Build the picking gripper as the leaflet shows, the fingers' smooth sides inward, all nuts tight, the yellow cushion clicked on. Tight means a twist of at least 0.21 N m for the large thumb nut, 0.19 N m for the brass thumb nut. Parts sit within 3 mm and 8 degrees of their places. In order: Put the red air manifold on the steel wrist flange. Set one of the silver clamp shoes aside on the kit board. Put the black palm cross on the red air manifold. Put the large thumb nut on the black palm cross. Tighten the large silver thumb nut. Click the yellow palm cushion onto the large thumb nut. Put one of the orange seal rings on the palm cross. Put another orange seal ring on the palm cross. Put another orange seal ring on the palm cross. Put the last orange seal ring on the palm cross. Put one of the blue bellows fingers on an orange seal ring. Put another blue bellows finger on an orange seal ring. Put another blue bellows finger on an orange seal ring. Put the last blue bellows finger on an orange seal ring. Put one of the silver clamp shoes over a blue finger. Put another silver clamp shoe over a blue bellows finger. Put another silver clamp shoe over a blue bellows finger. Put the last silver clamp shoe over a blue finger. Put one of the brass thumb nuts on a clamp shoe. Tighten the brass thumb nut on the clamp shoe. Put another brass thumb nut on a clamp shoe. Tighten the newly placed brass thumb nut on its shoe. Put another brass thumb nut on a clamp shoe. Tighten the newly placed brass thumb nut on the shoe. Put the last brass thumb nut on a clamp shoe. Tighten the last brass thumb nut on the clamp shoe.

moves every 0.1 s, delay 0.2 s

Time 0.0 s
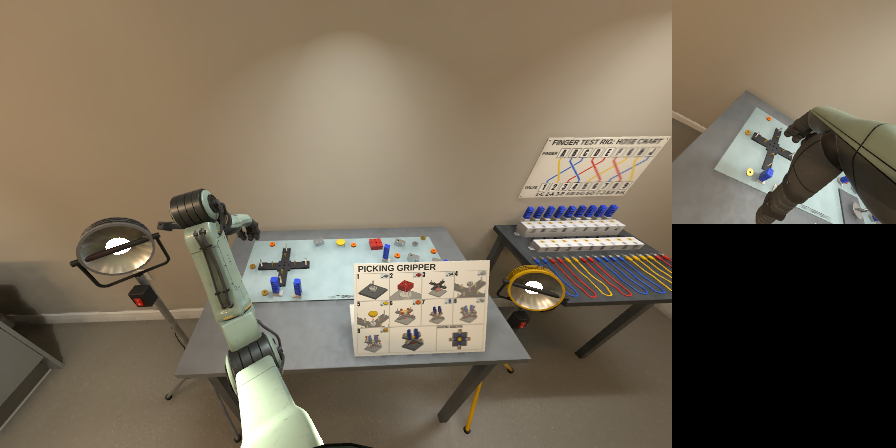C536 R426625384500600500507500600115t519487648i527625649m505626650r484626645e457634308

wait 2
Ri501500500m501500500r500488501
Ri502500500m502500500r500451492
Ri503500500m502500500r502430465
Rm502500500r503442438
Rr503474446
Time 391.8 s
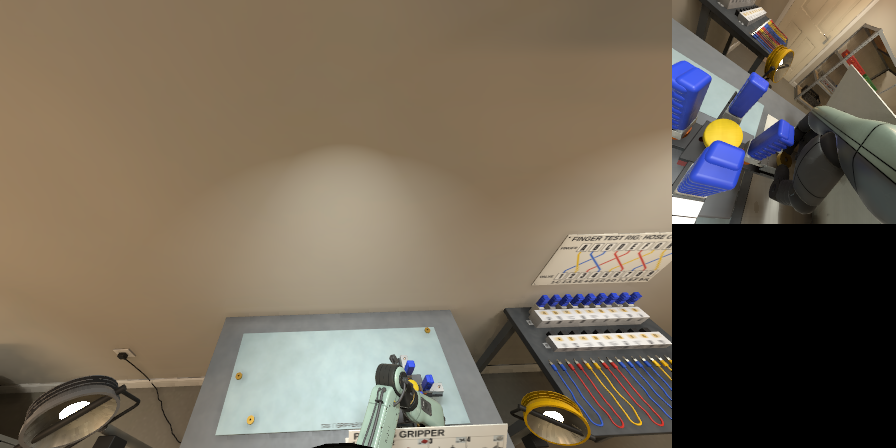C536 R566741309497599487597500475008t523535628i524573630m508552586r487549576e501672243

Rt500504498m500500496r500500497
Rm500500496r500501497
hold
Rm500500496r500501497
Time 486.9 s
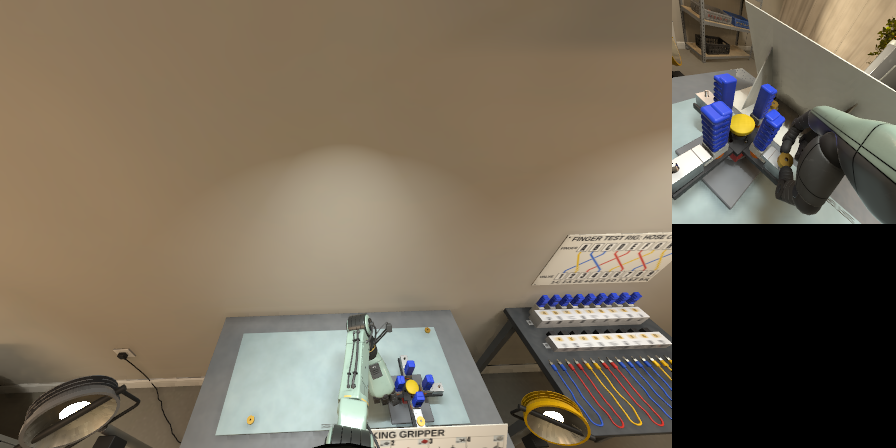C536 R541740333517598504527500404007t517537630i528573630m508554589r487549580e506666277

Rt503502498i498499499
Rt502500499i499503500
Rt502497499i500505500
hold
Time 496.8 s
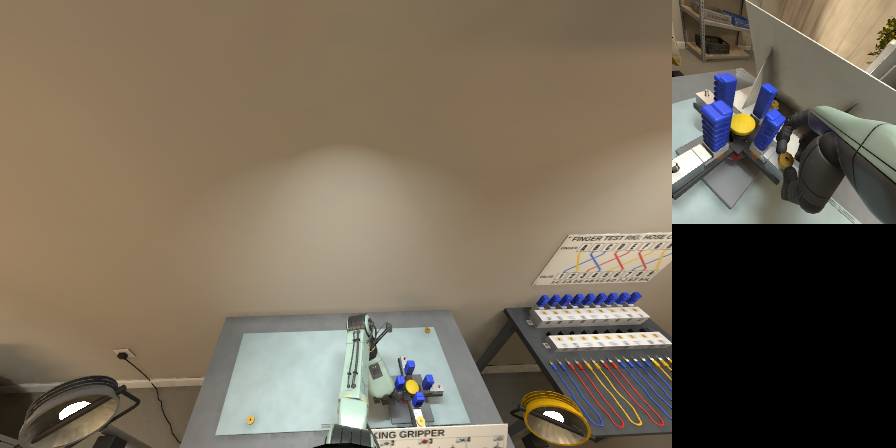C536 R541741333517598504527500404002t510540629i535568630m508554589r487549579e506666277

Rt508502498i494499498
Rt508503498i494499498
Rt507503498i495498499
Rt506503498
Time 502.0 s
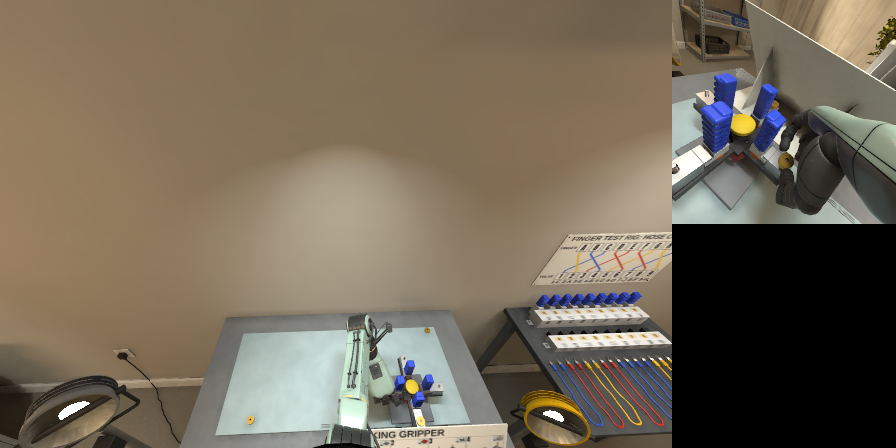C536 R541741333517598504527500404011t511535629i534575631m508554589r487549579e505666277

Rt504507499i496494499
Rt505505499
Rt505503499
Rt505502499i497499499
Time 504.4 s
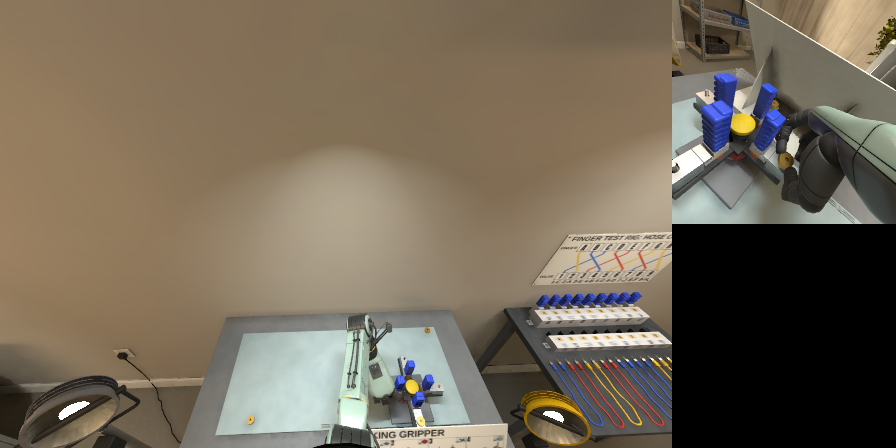C536 R541741333517598504527500404001t509540629i536568630m508554589r487549579e505666277

Rt507501499i495499499
Rt508502498i495499498
Rt508502498i495499498
Rt508503498i495499499
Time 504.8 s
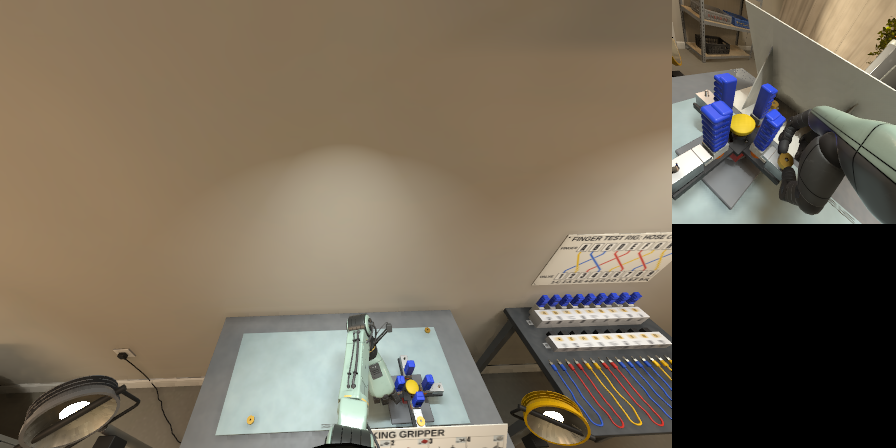C536 R541741333517598504527500404005t512538630i532570631m508554589r487549579e505666277

Rt507503498i496498499
Rt504499499i497501500
Rt503499499i499503500
Rt502498499i500505500
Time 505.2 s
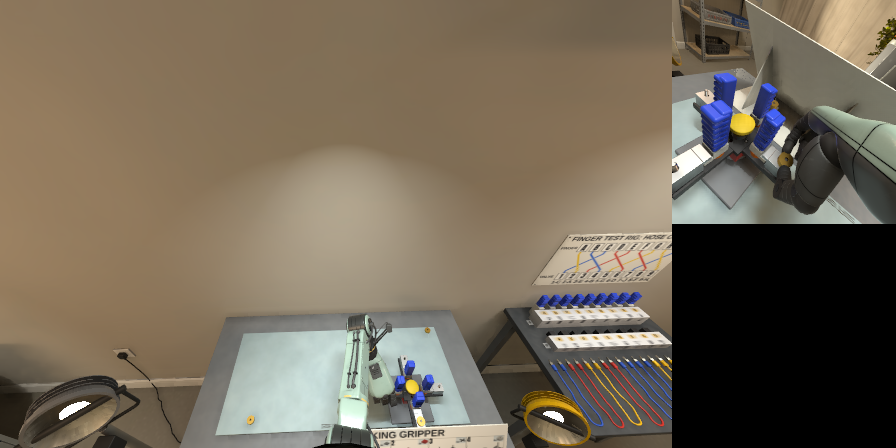C536 R541741333517598504527500404008t519536630i525573630m508554589r487549579e506666277

Rt500498499i502504500
Rt494499499i506501500
Rt489501500i511497500
Rt487504500i512495500
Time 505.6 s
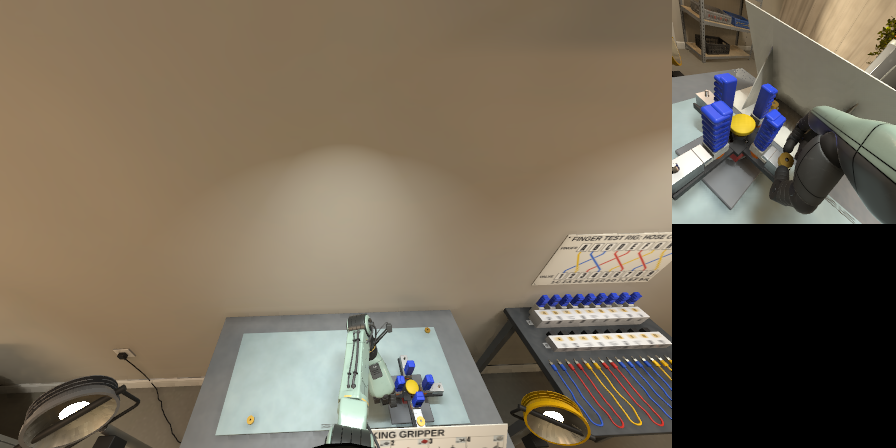C536 R541741333517598504527500404013t522534629i525578630m508554589r487549579e505666277

Rt491505500i507494500
Rt497506500i501494500
Rt502506500i497494499
Rt504506499i496494498
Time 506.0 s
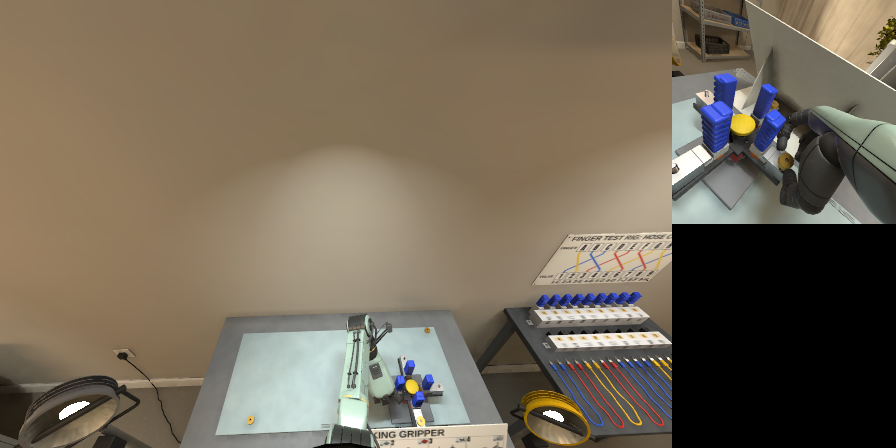C536 R541741333517598504527500404008t508537629i538573631m508554589r487549579e505666277

Rt505504499
Rt505503499i497498499
Rt506502499i497499499
Rt507502499i496499499
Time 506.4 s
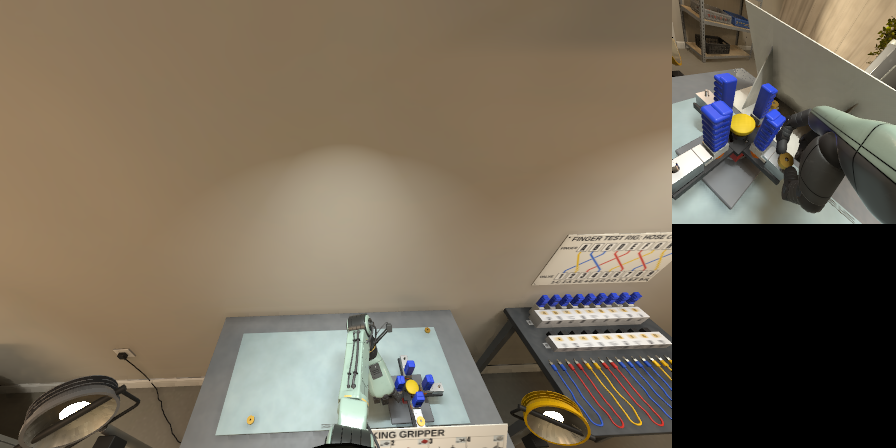C536 R541741333517598504527500404001t509540629i535568630m508554589r487549579e506666277

Rt508502499i495500499
Rt508502498i494499498
Rt508503498i494499499
Rt508503498i496498499
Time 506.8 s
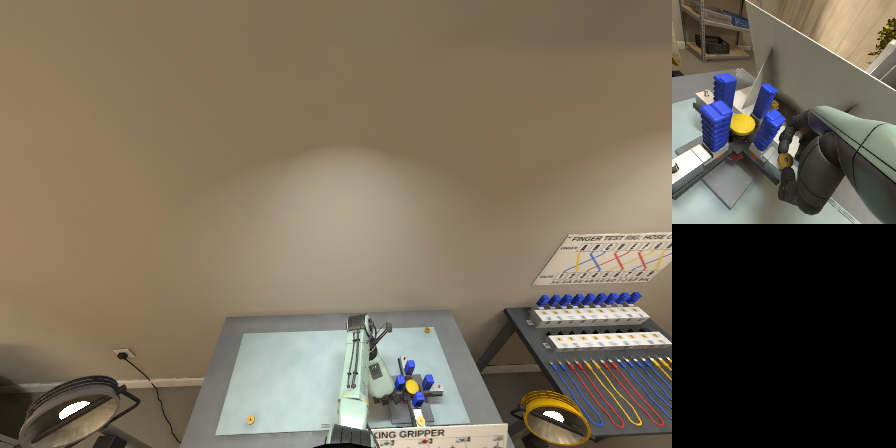C536 R541741333517598504527500404005t513537630i531571631m508554589r487549579e505666277

Ri497497499
Rt503499499i498502500
Rt502498498i499505500
Rt501498499i501505500
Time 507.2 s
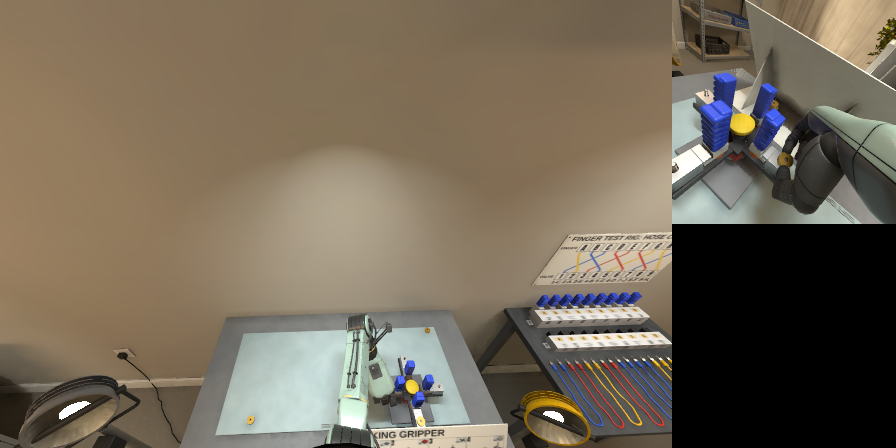C536 R541741333517598504527500404008t520536630i525573630m508554589r487549579e505666277

Rt497499499i505503500
Rt491501500i510499500
Rt487503500i512495500
Rt488504500i509494500
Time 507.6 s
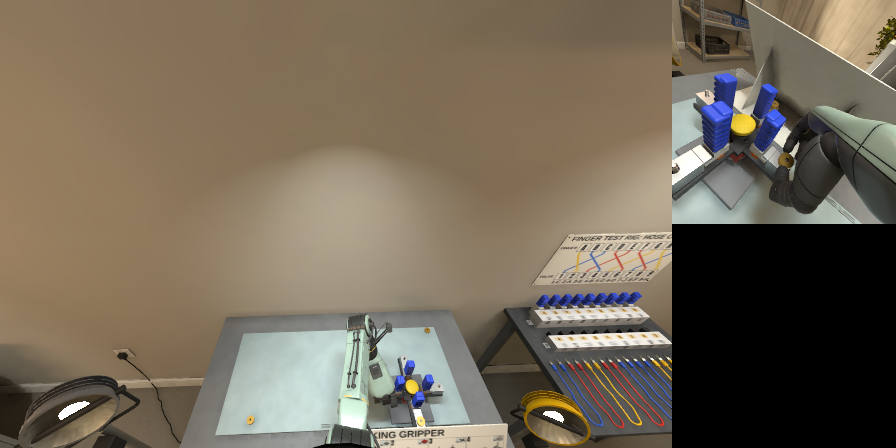C536 R541741333517598504527500404013t521533629i526578630m508554589r487549579e505666277

Rt494505500i503494500
Rt501506499i499494499
Rt504507499i496494498
Rt505505500
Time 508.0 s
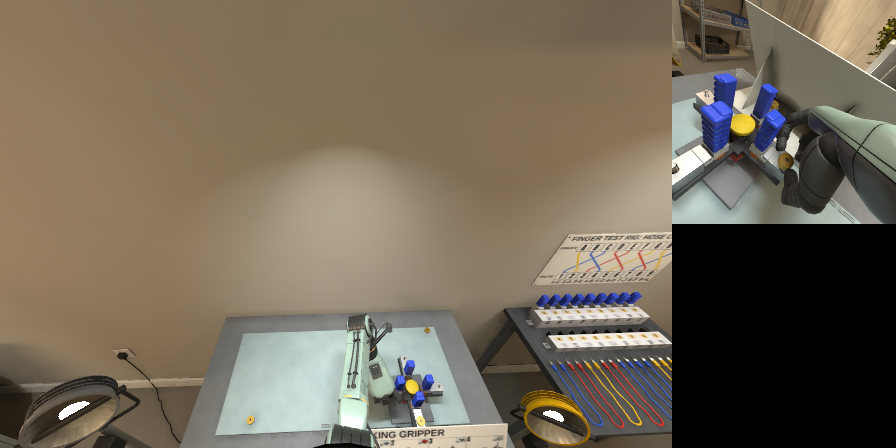C536 R541741333517598504527500404006t507537629i538572631m508554589r487549579e505666277

Ri497498499
Rt505502499i497499499
Rt506501498i496499499
Rt508501498i496499499
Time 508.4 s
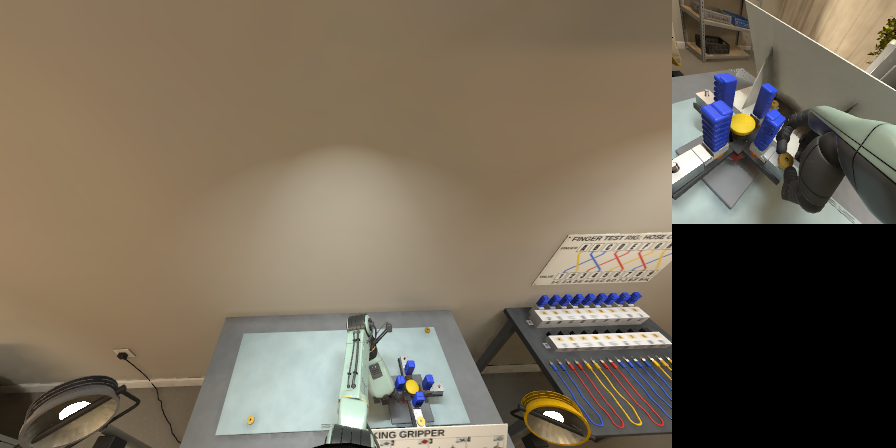C536 R541741333517598504527500404001t509540629i535568630m508554589r487549579e506666277

Rt509502499i495499499
Rt509502499i495499499
Rt508502498i495498499
Rt507503498i496498499
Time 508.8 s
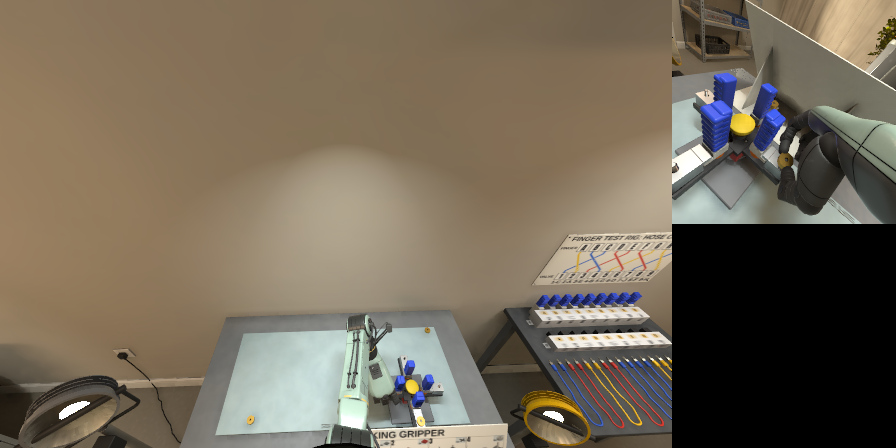C536 R541741333517598504527500404006t514538629i530571631m508554589r487549579e505666277

Rt504499499i497501500
Rt503499499i499504500
Rt502498499i500505500
Rt498498499i502504500
